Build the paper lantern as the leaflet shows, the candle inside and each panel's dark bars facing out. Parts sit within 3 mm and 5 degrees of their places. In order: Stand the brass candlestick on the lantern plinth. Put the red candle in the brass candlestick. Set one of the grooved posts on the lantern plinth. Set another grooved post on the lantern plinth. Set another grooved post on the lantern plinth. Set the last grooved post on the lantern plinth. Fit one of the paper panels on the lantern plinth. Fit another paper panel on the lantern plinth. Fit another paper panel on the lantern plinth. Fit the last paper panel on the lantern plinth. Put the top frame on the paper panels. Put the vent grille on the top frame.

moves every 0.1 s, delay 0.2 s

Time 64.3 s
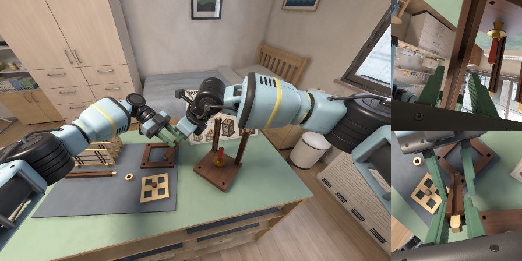C542 R485591342456587523551503586021e582544303 L482600345574549455551502586036e414565298

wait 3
L498499501
L495497503
R504499498499500499500 L487493506500500501500
R512498496497501496500 L477491510501499503500
R525496492495502493500 L467492511502498506506e490485500
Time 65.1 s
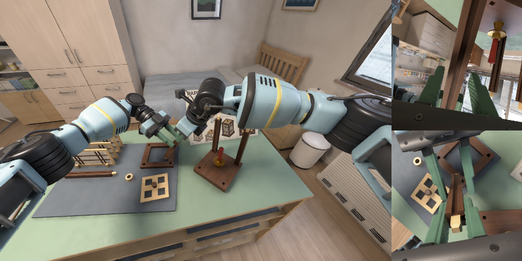C542 R486591342456587522551503586021e582544303 L481599346574549455551502586036e414564298

R538494487493503489500 L459496509503497509500e481483497
R548493483492504486500 L454502505504495513500
R553493481491505485500 L453509500505494516500
R554495481490505484500 L454515496505493516500
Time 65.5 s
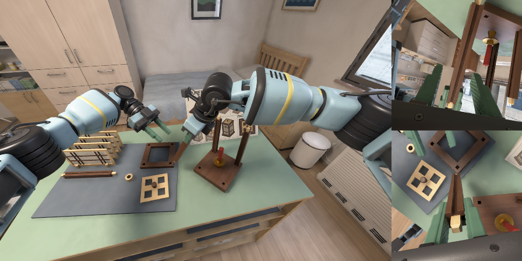C542 R498589337468593516554504584021e589539301 L465596349570558460547504588042e406558297

R554497482490505484500 L455518494506493516500e463490481
R547502485492504486500 L455520492506493517500
R537507487494503489500 L455520492507492516500
R524511491496502492500 L456522491507492515500
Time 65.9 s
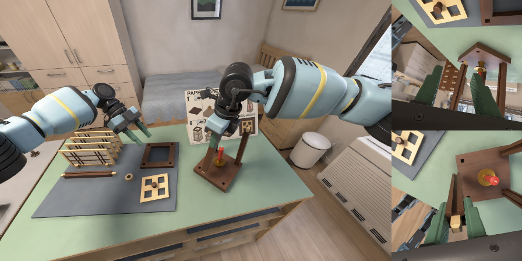C542 R520587329491599505561502579021e598535297 L446603348558577472537507593042e391554289

R513509496498501496500 L456520492507492515500e471493476
R505506499e502499499 L455520492507491515500e473492475
R502503499 L455520492508490515500e475494474
L455519491508491515500
